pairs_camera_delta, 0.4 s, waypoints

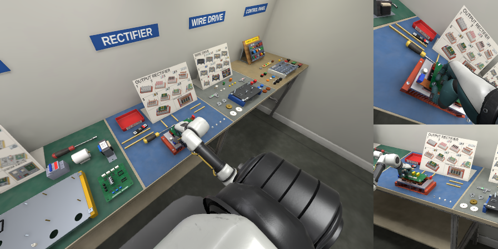R -35 73 760, -5 62 78, -61 -64 47, 7, tips 17 31 106, 18 63 108, 7 43 74, -10 40 66, -22 40 59. Base. Head -39 48. Camera 698, 0 -67 -75

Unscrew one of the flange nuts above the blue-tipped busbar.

position x=+2 y=+2 z=+1 rotation rx=+0.2 ry=+26.4 rz=+28.6 thumb thumb_x=+0 thumb_y=+0 thumb_z=+0 index index_x=+0 index_y=+0 index_z=+0 middle middle_x=+0 middle_y=+0 middle_z=+0 ring ring_x=+0 ring_y=+0 ring_z=+0 little little_x=+1 little_y=-1 little_z=+1
